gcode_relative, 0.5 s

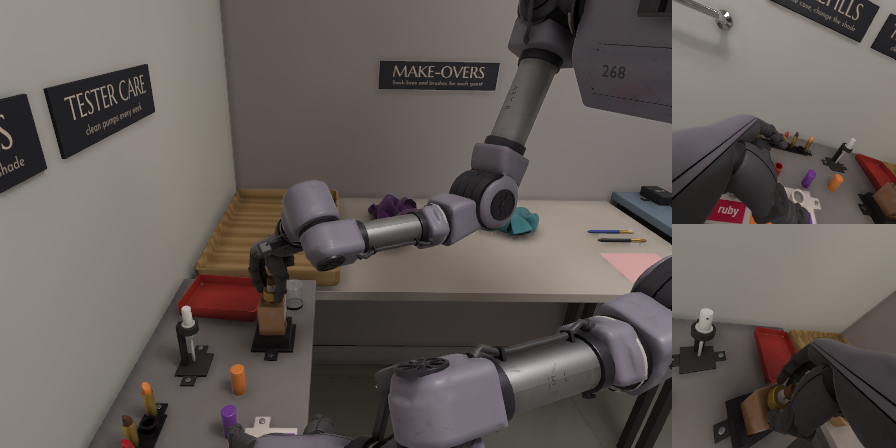R 539 -298 114, 0 1 -100, 29 -96 -1, 34, tips 15 22 124, 23 71 125, 5 72 125, -11 40 66, -27 37 59. L 623 27 147, -11 -81 -58, -99 14 0, 54, tips 15 0 124, 25 -93 126, 5 -43 74, -11 -40 66, -27 -38 59. Base. Camera 710 364 574, -38 -82 -43, -91 41 2

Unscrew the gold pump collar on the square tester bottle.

T1 G91 G1 X-0.5 Y-0.4 Z0.3 A0.1 B-0.4 C-52.8 S33.9
